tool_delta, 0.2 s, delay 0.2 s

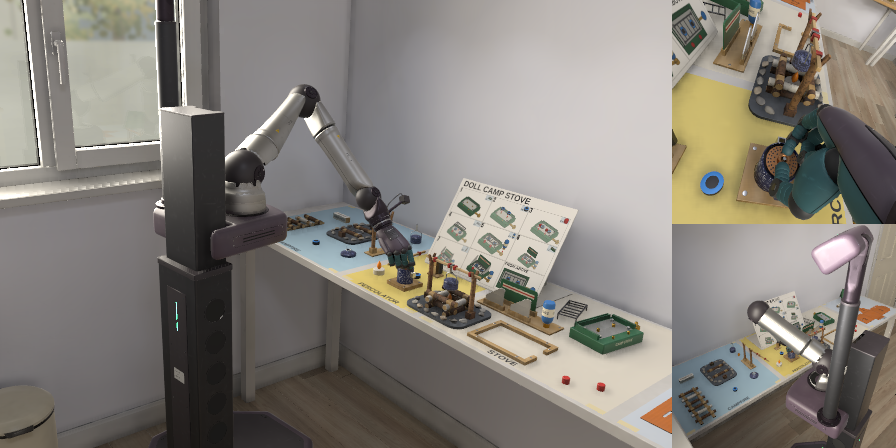R 232 693 1755, 27 95 12, 41 -1 -91, 2, tips 18 34 106, 18 58 108, 7 44 67, -10 41 60, -21 40 55. Base. Camera 746, 1 31 95, 100 -4 0

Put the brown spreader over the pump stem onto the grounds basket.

R502497491500500500506t500495500i499504500m500500500r500500500l500500500 B500500500
